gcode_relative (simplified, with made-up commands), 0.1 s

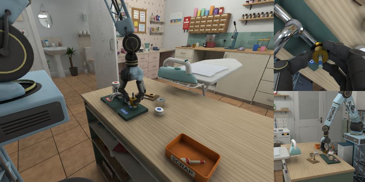R 504 23 78, 0 0 -100, 66 -76 0, 34, tips 0 -27 175, 30 16 176, 0 30 179, -30 16 176. Camera 130 -455 386, 59 70 -40, 76 -65 -1

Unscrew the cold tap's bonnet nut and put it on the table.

G91 G1 X0.0 Y0.0 Z0.0 A0.0 B0.0 C12.0 S18.3
